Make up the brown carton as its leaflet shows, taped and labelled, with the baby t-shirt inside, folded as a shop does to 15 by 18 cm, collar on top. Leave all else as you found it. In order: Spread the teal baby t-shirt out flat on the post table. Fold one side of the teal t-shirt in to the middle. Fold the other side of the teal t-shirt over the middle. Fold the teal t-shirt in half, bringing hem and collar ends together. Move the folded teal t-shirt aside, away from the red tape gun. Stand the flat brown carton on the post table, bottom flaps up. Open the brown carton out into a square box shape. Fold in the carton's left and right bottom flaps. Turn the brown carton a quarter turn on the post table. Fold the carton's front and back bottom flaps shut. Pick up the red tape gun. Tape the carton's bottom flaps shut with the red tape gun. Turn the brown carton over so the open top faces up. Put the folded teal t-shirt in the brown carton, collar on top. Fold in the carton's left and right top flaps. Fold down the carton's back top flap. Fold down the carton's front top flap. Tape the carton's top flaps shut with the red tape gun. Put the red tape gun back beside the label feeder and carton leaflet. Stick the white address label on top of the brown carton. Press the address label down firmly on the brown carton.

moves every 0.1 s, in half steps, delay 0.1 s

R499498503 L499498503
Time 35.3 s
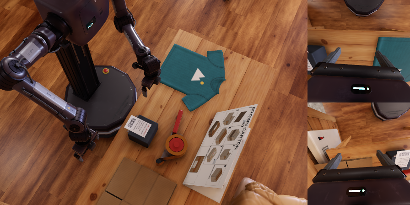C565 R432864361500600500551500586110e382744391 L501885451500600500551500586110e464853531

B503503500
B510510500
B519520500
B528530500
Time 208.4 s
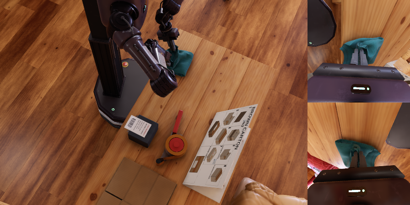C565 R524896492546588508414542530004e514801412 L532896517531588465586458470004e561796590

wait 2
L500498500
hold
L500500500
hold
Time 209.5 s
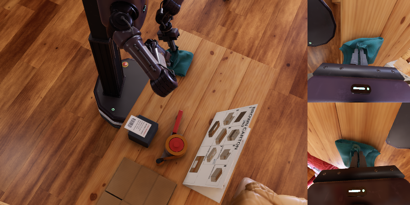C565 R524896492547588508415543530004e516800414 L532896516532588464585457470004e561797589

R493506505498500494500 L493506505498500494500
R494504502498500494500 L492504503498500494500
R494504500499500496510 L492504503499500496503
R492502503499500498504 L494502502499500498500
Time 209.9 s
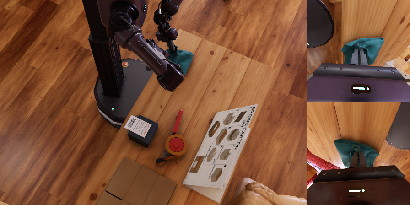C565 R523897492550586507416546529004e523798420 L531898517535586463583453471004e562797587

R492500503500500500506 L494500502499500498505
L494498502
R494500502499500498505 L494498502500500500506
hold
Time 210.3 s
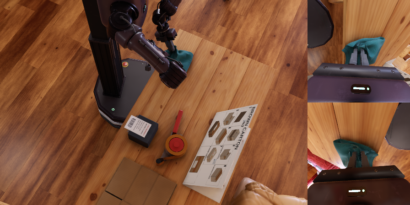C565 R523897492550586507416546529014e524798422 L530898517536586463583452471015e562797586

R496498501500500500505 L497500503500500500504
R496498501e499498498
R494500502500500500505e506498504 L494498502500502500505
R494500502e507498508 L494498502
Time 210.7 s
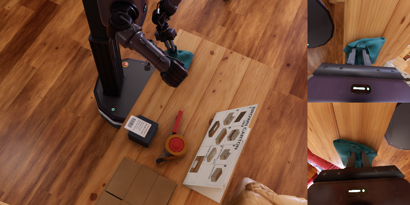C565 R522897493550586507416546529024e525798423 L529898517536586463583453471024e562797586

R492500501e505500507 L494500502500500500500
R491498503e501502502 L491500503e499504498
R487498505501500502500e494506494 L489498504501500502500e498502501
R483500506502500506500e487510488 L485498505502500506500e497504510
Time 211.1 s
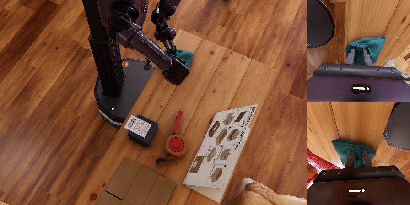C565 R521897493550586507416546529024e526798424 L528898518535586463583453470024e562798586

R479500507503500508500e481514481 L481500507503500508500
R477500508503500508500e472518476 L479500507503500508500
R474500509503500509500e467520471 L477500508503500509500
R474498509504500511500e462522469 L477498508504500511500
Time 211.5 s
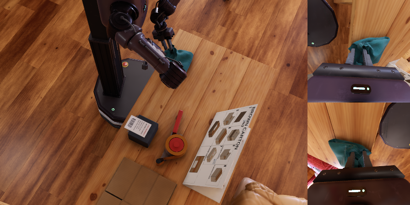C565 R516897495545589508414541530024e521802419 L524898519530588465586458470024e561800589

R475498509504500511500e455524467 L477498508504500511500
R475498509504500511500 L480500509504500511500
R479498507504500511500 L483498506504500511500
R486498507504500511500 L485498505505500513500
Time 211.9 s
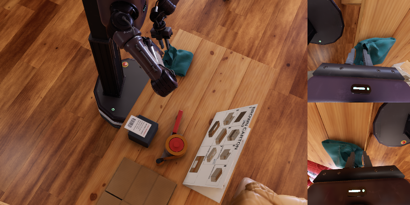C565 R511897497537592511411532531024e511808413 L520898521522592467589467468024e560802592

R489496506504500511500 L489496504504500511500e496506514
R491492505506500513500 L495490504506500511500
R496484501506500513500 L497484503505500513500
R499474498505500513500 L498476501505500513500
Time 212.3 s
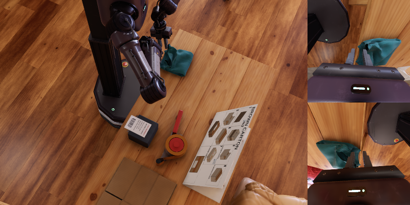C565 R509896497528595515408522532024e501813409 L518896521514595471592477467024e559802594

R499468498503500514500 L500468500505500513500
R500466500502500512500 L500464500505500513500
R502468499504500511500 L503466501506500511500
R502474499503500509500 L500474500503500508500
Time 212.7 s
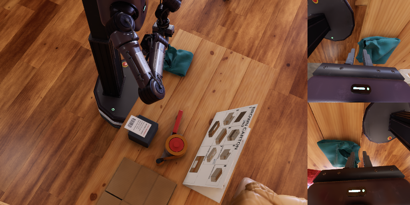C565 R510889497519597518406512533024e503812409 L519889521504596474593487467024e560797595

R499482498 L498480501502500506500
R498490501499500503500
L500496500
R499500503500500500500
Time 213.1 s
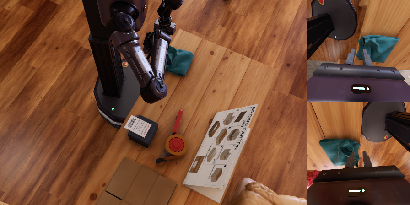C565 R510885497515597519406508533024e505811410 L519886521501597476594491467024e561796595

hold
hold
hold
hold
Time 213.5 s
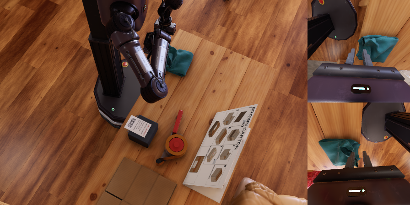C565 R510886497515597519406508533024e504811409 L519886521501597476594491467024e561796595

R501498496500500500503
R500498489500500500505
R502498480
R505496471500500500508
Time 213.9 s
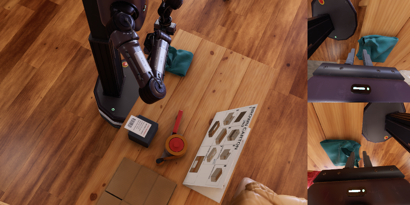C565 R510885495515597519406508533024e502810408 L519886521501597476594491467024e561796595

R506494464
R508496457500500500503 L498500501500500500505
R509496452 L500500500500502500500
R509494448499500498503 L502498499502504499511
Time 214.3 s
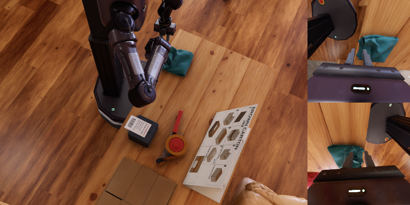C565 R512885485515597519406508533034e488802399 L519886521500597476594491466024e561796595

R509494446 L507498495504510499500
R511494447500500500500 L513498494506514498506
R512494449 L516500492508518497500
R511494452500500500503 L520500491509522497506
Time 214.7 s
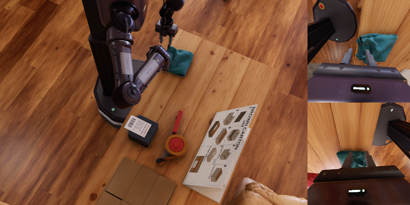C565 R515883473515597519406508533037e474794395 L522886519500598480590491456040e562794591

R508492455 L522498490511526496500
R508492457 L524498490513528495505
R508490457498500501500 L524500490514528497500e506478456
R509488454497500503500 L524500490514528497506
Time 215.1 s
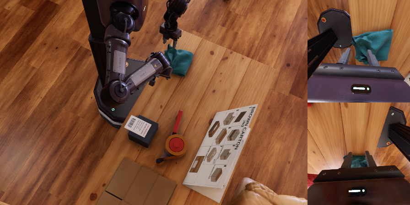C565 R517882463515597519406508533040e465788394 L527886517499599490578495438051e563790583

R510488450495502504500 L522498490511528496500
R510486450493502505500 L522498490511528496503
R510484450493500505500 L519500493509526497500
R511484447492500507500 L514500493506526498500
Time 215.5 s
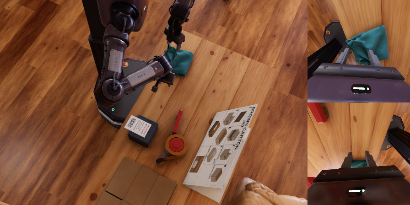C565 R520879451512598515406506533040e460785394 L532886514500600499564499423060e563787574

R509484448492502507500 L512500492502530499500
R512482449491502505500 L513500489499532498500
R509482452492502507500 L512500487499534498500
R508482455492502507500 L510500486500536500500
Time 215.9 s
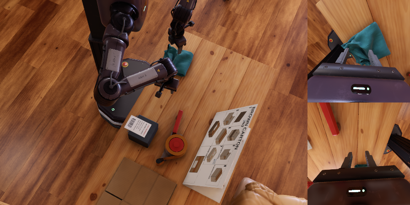C565 R522875439506599509406503534040e460784394 L535886511500600500543499410060e563785571

R508484457491500505500 L510502486500536500500
R507486459494500506500 L509502484500536500503e497488478
R506486464494502506500 L509502484500536500500e496488476
R507488470493502505500 L507504485499538498500e497488480
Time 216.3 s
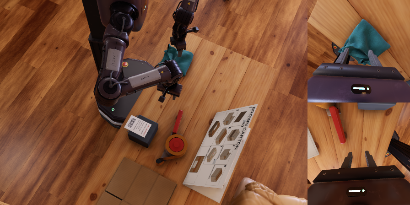C565 R524872430502600504406500535040e461784394 L538887507500600500516500401060e563782567

R505490477495500504500 L505504485500536500500
R503490484496500501500 L507504485500534500500
R500494489496500501500 L506506487500532500500
L504504488498530501500
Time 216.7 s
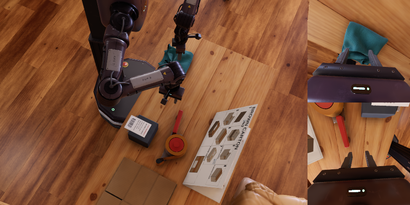C565 R525871425500600501406500535040e462784394 L539889504500600500490500401063e562781563

L504504488497528499500
R498498501 L503506490499524498500
L502506493500518500500
L501506496500514500500
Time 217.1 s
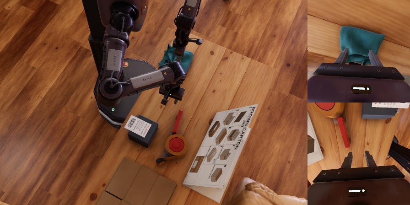C565 R525871425500600500406500535040e462784394 L540890501500600500472500404063e561781560

L501506497500510500500
L500506500500506500500
L498508501
L498510501
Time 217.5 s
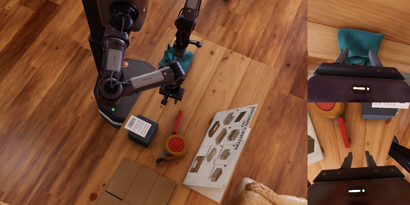C565 R525871425500600500406500535040e462784394 L541891501500600500467500406063e561781559

L499514503
R499498503 L499516503
L499516503
L499516503
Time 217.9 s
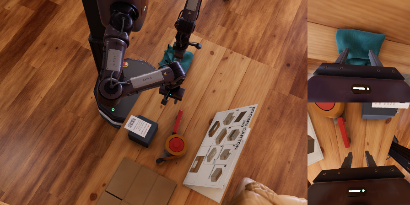C565 R526871425500600500406500535040e462784394 L541895500500600500467500406063e561783559

L499518503
L499518503
L498514501
L498512501
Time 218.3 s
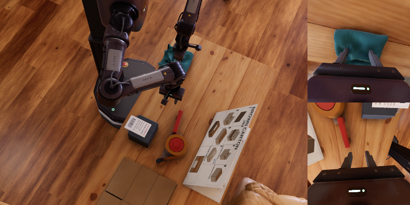C565 R526871425500600500406500535040e462784394 L541899501500600500467500406063e560786558

hold
hold
hold
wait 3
L499502503
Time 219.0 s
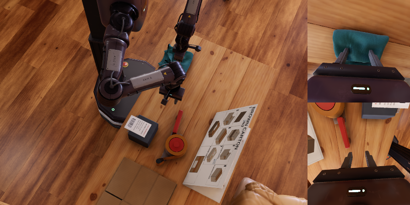C565 R526871425500600500406500535040e462784394 L541900500500600500467500406063e560787558

L499504503
L497502503
L497500503
L495500504
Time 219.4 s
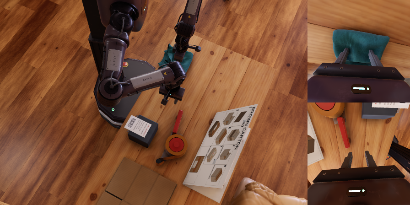C565 R526871425500600500406500535040e462784394 L541901501500600500467500406063e560787557

L493500505
L491500505
L491498505
L489498506
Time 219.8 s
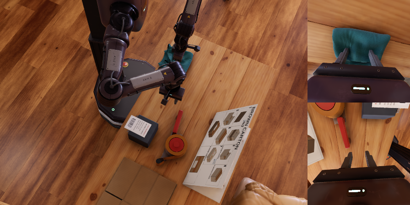C565 R526871425500600500406500535040e462784394 L539901501500600500467500406063e560788558

L487500505
L483500506
L484498508
L484498508e498498494
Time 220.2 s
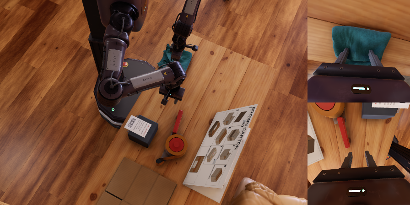C565 R526871425500600500406500535040e462784394 L536901502500600500467500406063e560788558

L484500508e497498492
L482500508
L482500508
L482500508
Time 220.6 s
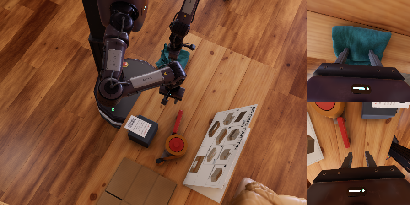C565 R526871425500600500406500535040e462784394 L533901503500600500467500406063e560788557

L480500509
L480500509
L479498507
L479498507
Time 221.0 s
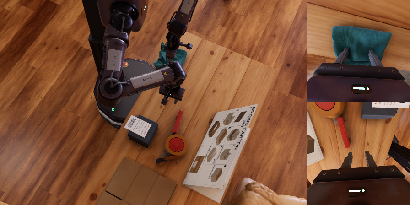C565 R526871425500600500406500535040e462784394 L529901505500600500467500406063e560789557

L480500509
L480500509
L480500509
L482500508
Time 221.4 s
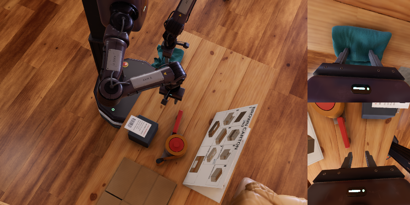C565 R526871425500600500406500535040e462784394 L525901506500600500467500406063e560790556

L484498508
L484498508
L484500508
L484500508
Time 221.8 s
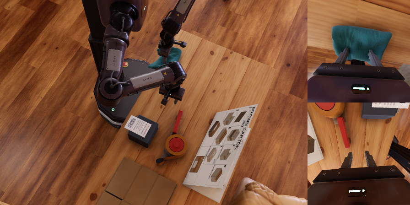C565 R526871425500600500406500535040e462784394 L521901507500600500467500406063e559790556

L486500507
L487500506
L489498506
L489498504
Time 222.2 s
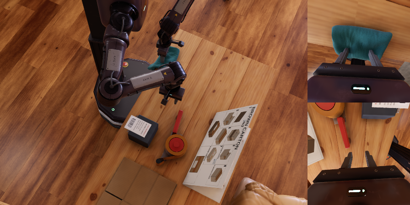C565 R526871425500600500406500535040e462784394 L519901508500600500467500406063e559791556

L491500503
L493500505
L495498504
L497496503
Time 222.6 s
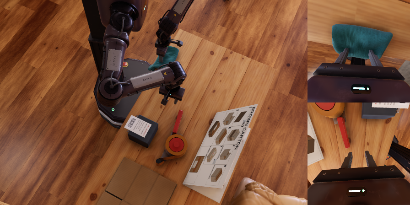C565 R526871425500600500406500535040e462784394 L517901509500600500467500406063e559791555

L498494501
L498488501
L499480503
L499474503
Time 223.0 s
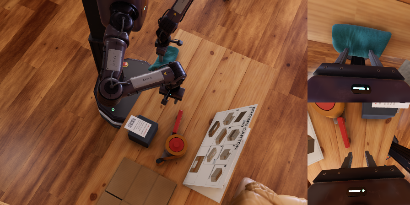C565 R526871425500600500406500535040e462784394 L517899509500600500467500406063e559791555

L499472503
L499472503
L499474503
L499480503e502480499
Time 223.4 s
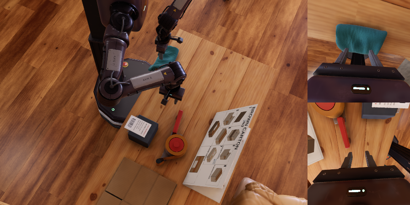C565 R526871425500600500406500535040e462784394 L517893509500600500467500406063e560787556

L498488501
L498494501
hold
hold
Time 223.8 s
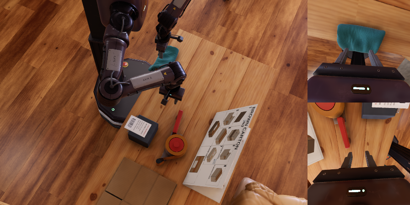C565 R526871425500600500406500535040e462784394 L517891509500600500467500406063e560785556

hold
hold
hold
hold
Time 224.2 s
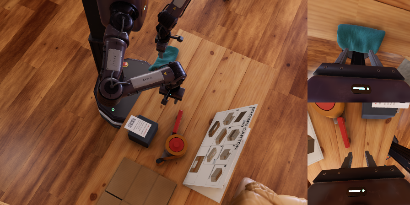C565 R526871425500600500406500535040e462784394 L517891509500600500467500406063e560785556

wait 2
L508500499500500500506
L520500495500500500511
L529502492
L534504488500500500516
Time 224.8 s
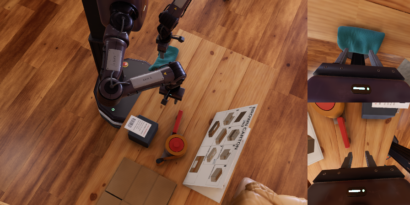C565 R526871425500600500406500535040e462784394 L520891508500600500467500406072e560784557

L532506489
L523508494
L510510499
L503512501
